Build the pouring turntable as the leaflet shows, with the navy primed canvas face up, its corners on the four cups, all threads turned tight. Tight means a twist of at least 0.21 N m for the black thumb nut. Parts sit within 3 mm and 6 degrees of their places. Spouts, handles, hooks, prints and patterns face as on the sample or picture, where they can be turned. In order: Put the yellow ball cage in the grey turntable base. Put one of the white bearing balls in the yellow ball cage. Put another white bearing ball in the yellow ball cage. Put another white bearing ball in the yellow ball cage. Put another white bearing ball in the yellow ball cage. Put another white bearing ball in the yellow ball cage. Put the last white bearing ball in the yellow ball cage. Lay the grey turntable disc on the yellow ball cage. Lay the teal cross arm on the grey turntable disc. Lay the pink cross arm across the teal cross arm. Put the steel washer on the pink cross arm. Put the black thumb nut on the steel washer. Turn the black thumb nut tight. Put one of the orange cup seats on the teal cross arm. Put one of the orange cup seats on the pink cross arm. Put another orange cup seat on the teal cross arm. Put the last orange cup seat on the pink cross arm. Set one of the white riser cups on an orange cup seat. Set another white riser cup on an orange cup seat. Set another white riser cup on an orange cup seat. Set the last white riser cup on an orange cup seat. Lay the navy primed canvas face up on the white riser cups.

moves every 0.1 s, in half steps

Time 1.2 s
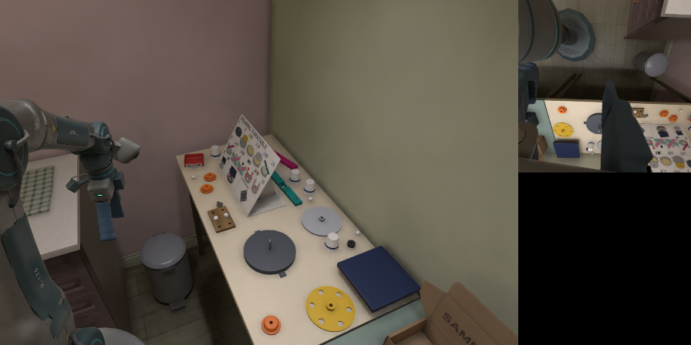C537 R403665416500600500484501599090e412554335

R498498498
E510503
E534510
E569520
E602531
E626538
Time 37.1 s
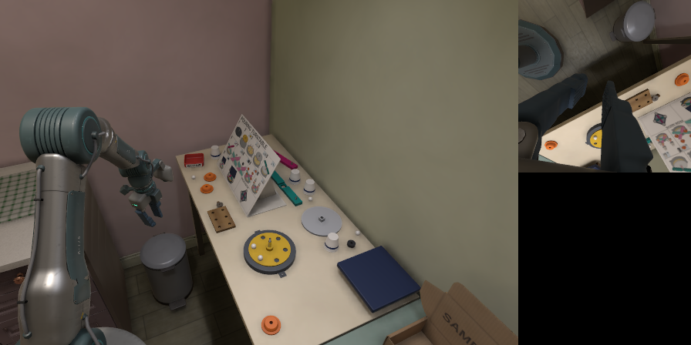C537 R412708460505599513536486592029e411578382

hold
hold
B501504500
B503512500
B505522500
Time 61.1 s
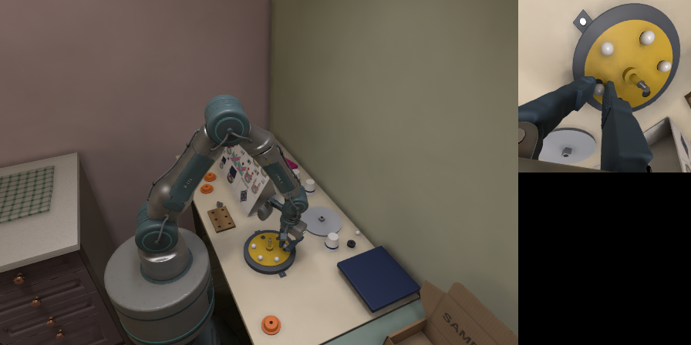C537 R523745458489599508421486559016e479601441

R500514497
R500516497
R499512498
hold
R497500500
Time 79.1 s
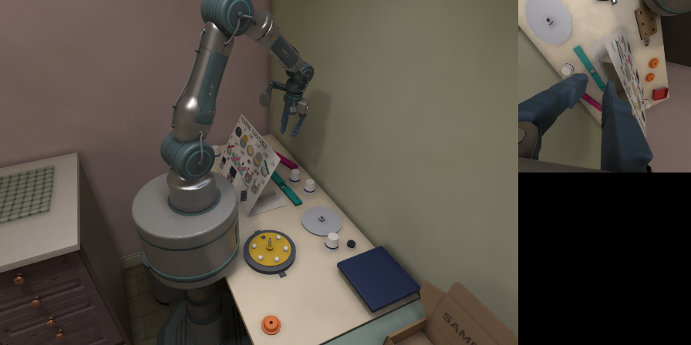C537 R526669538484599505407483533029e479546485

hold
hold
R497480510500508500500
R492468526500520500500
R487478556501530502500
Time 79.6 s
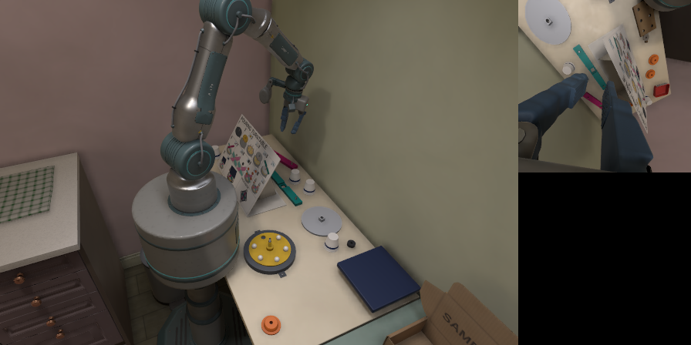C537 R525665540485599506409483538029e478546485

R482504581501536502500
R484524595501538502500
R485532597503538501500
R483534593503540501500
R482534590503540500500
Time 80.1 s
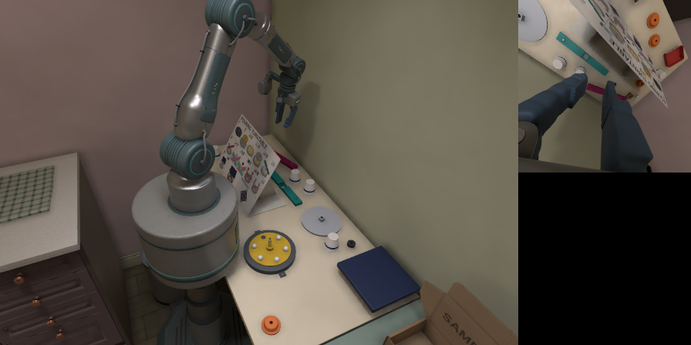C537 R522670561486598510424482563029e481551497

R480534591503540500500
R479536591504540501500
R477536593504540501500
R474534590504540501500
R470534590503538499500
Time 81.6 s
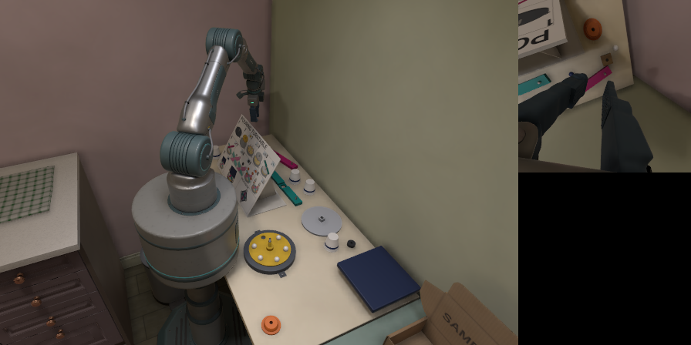C537 R497699628503598521518479596029e470585540

R448538573504540499500
R455550566504540499500
R460562558504538499500
R472580544502538499500
R481590528502540499500
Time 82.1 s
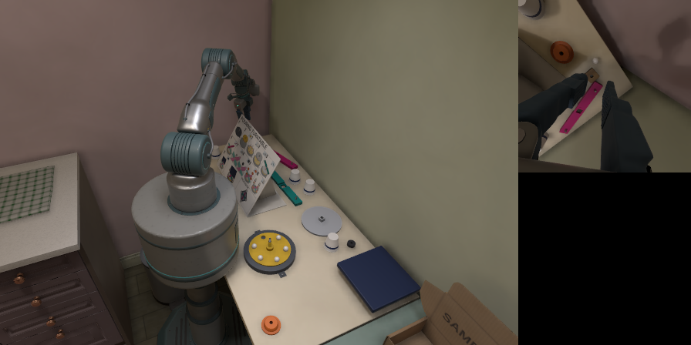C537 R485715647512597519552477582029e463606552

R492596514503540498500
R496596505503538498500
R498592501503538497500
R500588500501536499500
R500570500501528499500
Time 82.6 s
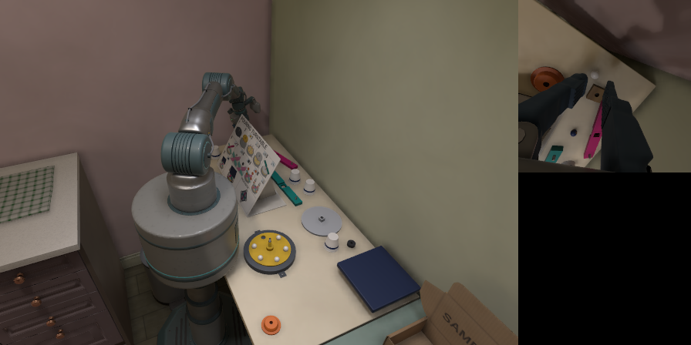C537 R484740650519597514576476560029e460630557

R500552500501520498500
R498524499503512500500
R498508496
hold
hold
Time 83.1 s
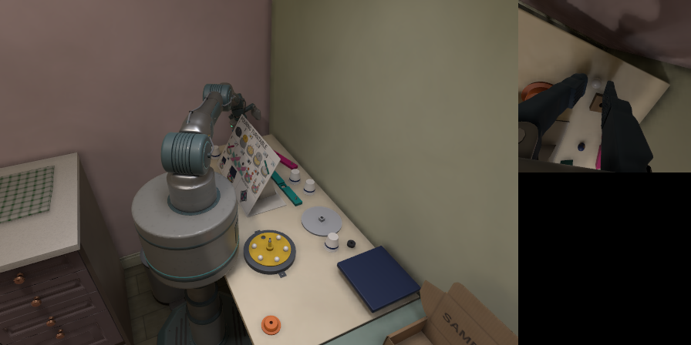C537 R484747650521597513582475552029e460640558

hold
R502500497
R504504498
R502514497
R499520497
R496522495501498498500
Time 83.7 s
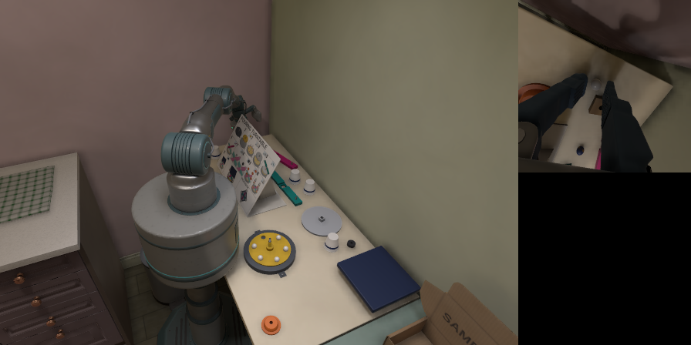C537 R485750650521597513582475552029e460644558

R496518495
R497508493
hold
hold
hold
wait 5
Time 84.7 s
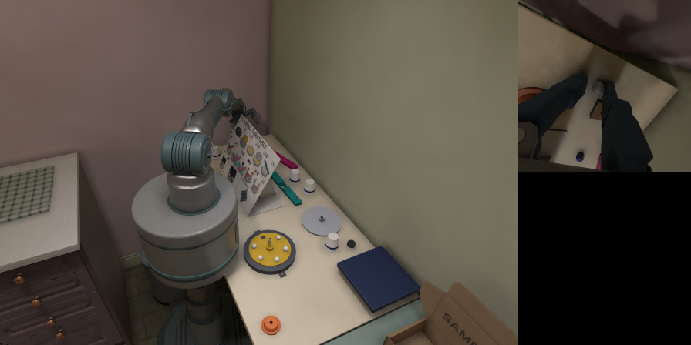C537 R485753650521597514581475553029e460646558

R498494496500500500471
hold
hold
hold
hold
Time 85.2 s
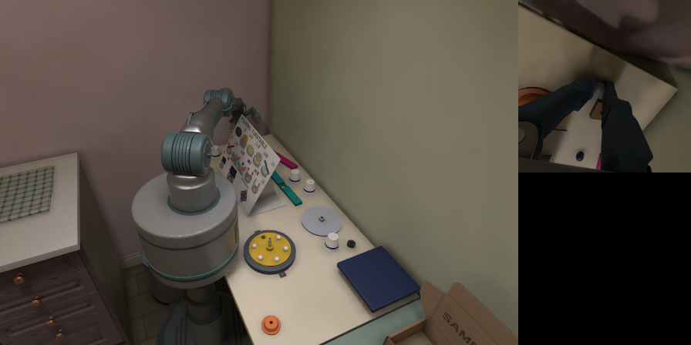C537 R484753650521597514581475553015e460646558

hold
R499486494
R499470494
R499440494500490500500
R498418492500478500500
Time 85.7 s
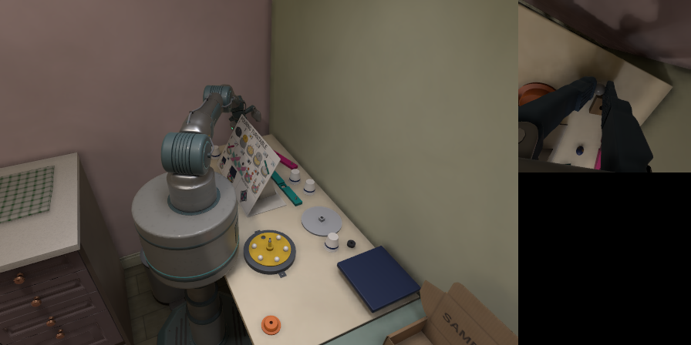C537 R484748650521597514580475554015e460639558

R498396492500468500500
R500388487500464500500
R505382485499464502500
R511384477499464501500
R526396463497462500500
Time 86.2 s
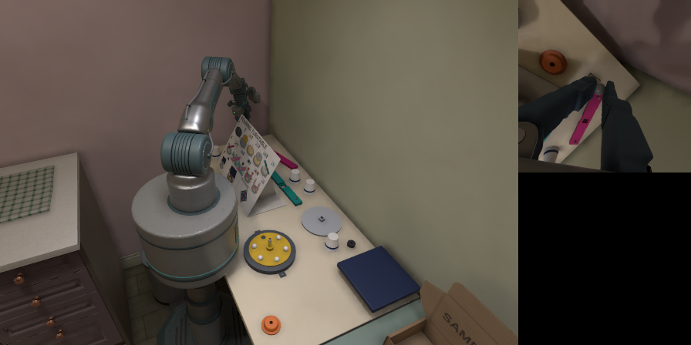C537 R485723648516597520562475574015e462609553

R542410447499462498500
R559428433500462500500
R565442425500464500500
R570452420498464501500
R568454419498462501500
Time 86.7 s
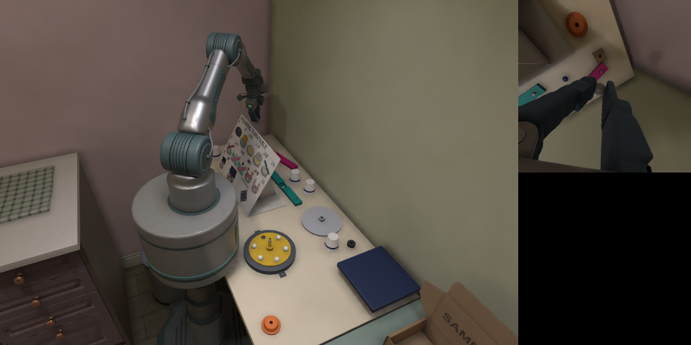C537 R500703631508597524532474591015e472586540

R566454417498462501500
R564452414499462498500
R557452411500462498500
R548450405498462500500
R537450401498462500500
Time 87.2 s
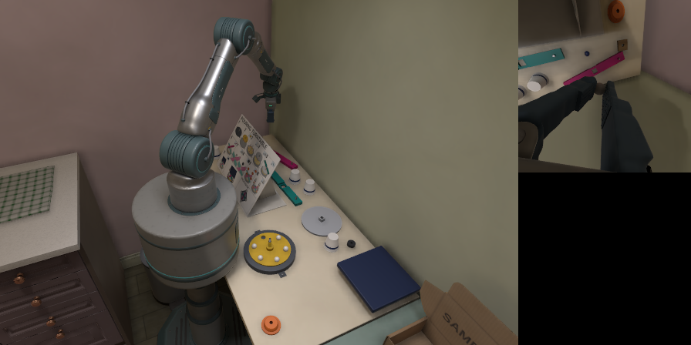C537 R516692609500597526500474597015e481571525

R530450398498462500500
R517452393498462500500
R508452392498462500500
R498452389498462500500
R490454390498460499500
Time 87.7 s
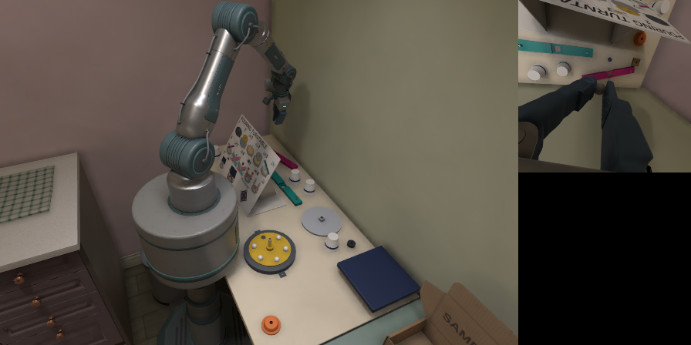C537 R520681586493597525472474592015e482557507

R483454390498460499500
R477456390497462501500
R475456391497462501500
R475462392497462501500
R478478400497466501500
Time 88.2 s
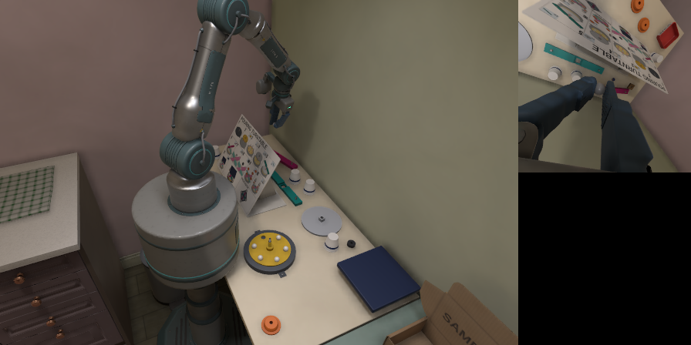C537 R515670556485597521440474576015e476546488

R482500417497472500500
R490518448497478500500
R494528475497484500500
R497522491497490500500
hold
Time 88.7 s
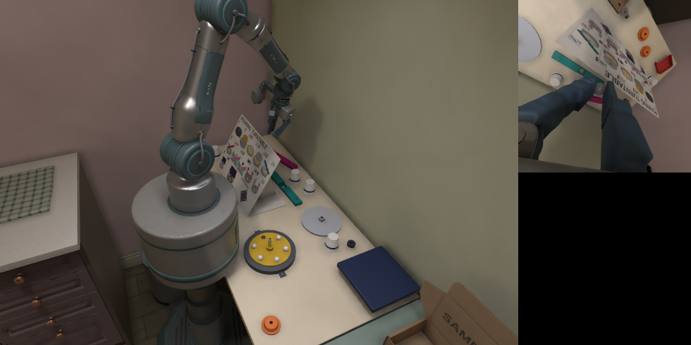C537 R513673544481597516428475564015e476545485

hold
hold
B498497500
B491489500
B481476500
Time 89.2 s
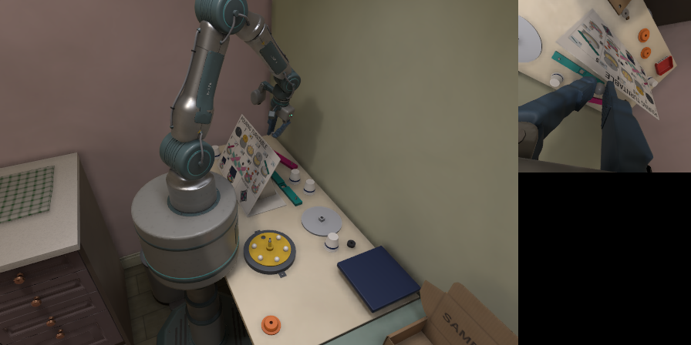C537 R512674543481597516427475564015e475545483

B471465500
B465457500
B462453500
B462453500
B466458500
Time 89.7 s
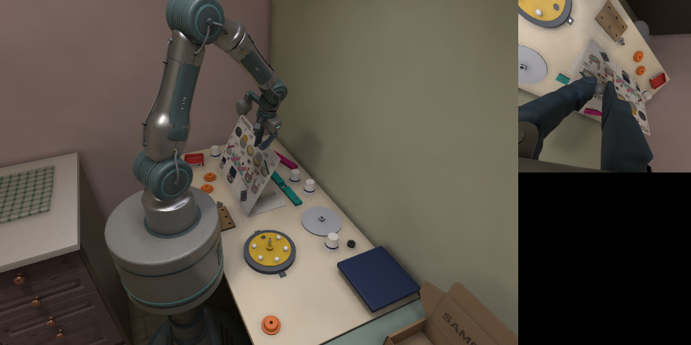C537 R498673518481597516427475564015e461545460

B473467500
B482478500
hold
hold
hold
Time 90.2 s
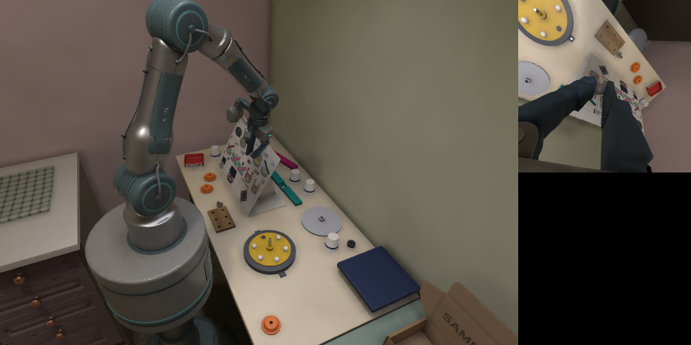C537 R492673508481597517427475564015e455545449

hold
hold
R495496494501500499500
hold
hold
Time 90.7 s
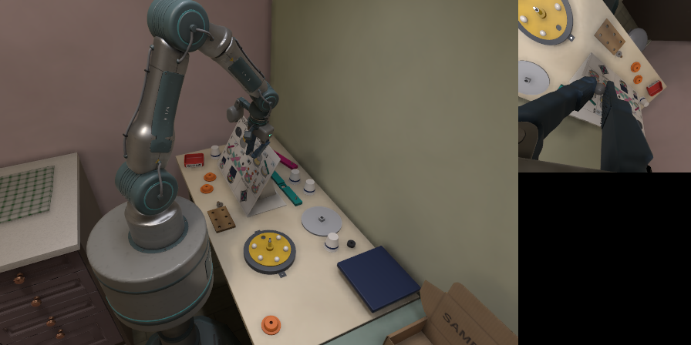C537 R492673508481597517427475564015e455545449

hold
R497502497
R497512497e501516501
R497528497e500532500
R497542497e501546501
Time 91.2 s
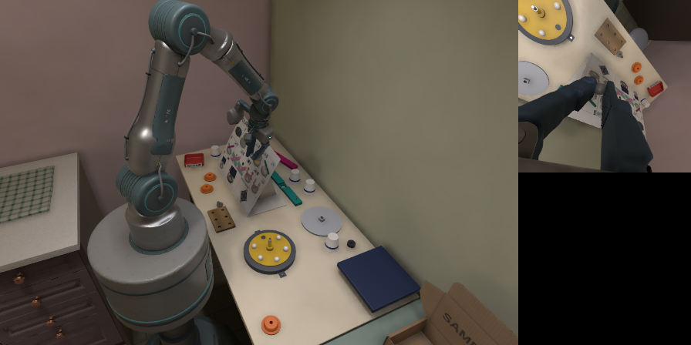C537 R492677508481597516427475564015e455548449

R497550497e507548505
R499550499e508548506
R499546498e504546505
R500540497e501544501
R499538496e500544500
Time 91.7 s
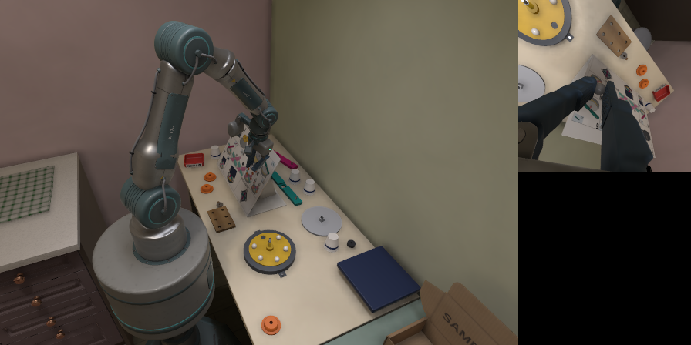C537 R492690508481597516427475564015e456560450

R497540497e501544501
R497540497e501544501
R499538499e501544501
R499538499e500544500
R499538499e500544500
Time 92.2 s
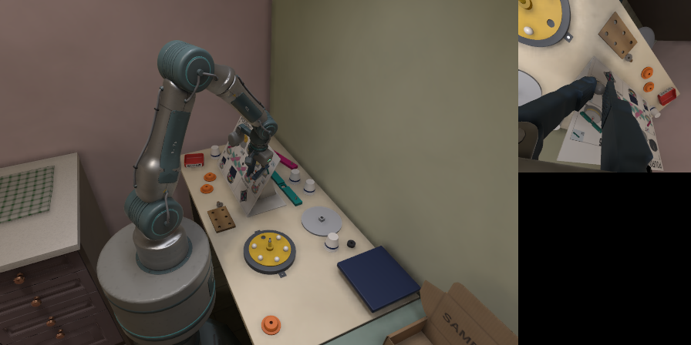C537 R492699508481597516427475564015e456571450

R497530497e496542496
R497514497e496526496
hold
hold
hold
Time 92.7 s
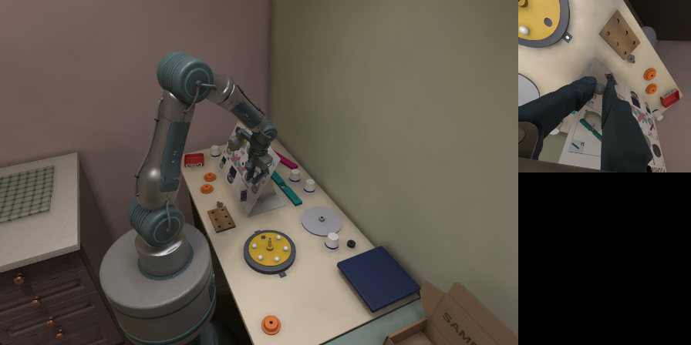C537 R492704508481597517427475564015e455576449

hold
R501488486500494500500
R506482471500486500500
R514506449500478500500
R517544432500474500500
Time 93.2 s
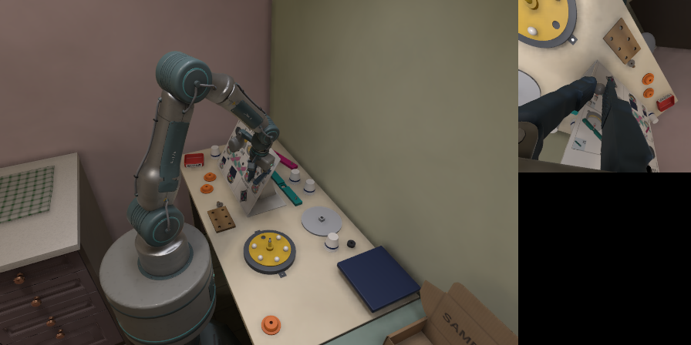C537 R494703503480597515422475557015e455575447

R520570423500470500500
R520576422499468498500
R517576423499468498500
R517576424499470498500
R518578427497470499500
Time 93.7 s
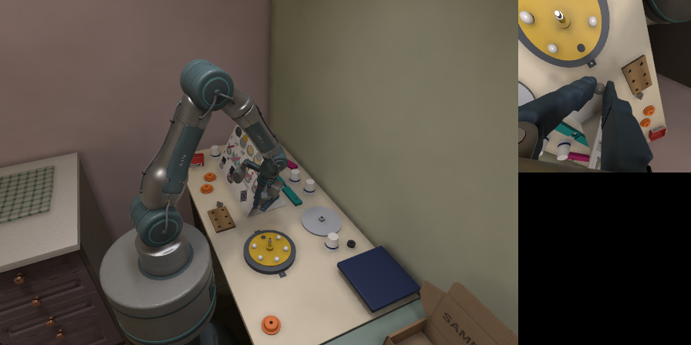C537 R498720486476597510411474536015e469581449

R517580433497470499500
R513576450499472498500
R507566463499476498500
R504552479500482498500
R500538490500488498500
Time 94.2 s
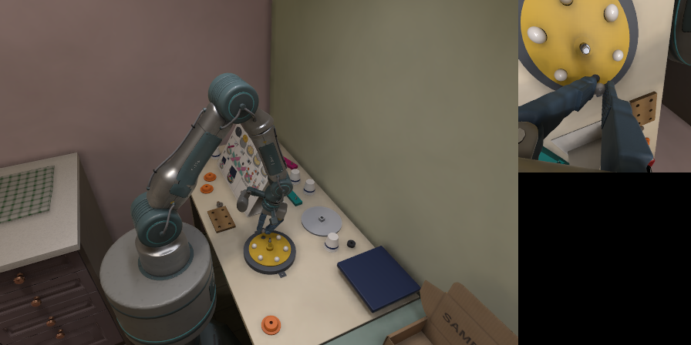C537 R502741473475597504404474513015e484591452

R499520496500494498500
hold
hold
hold
hold
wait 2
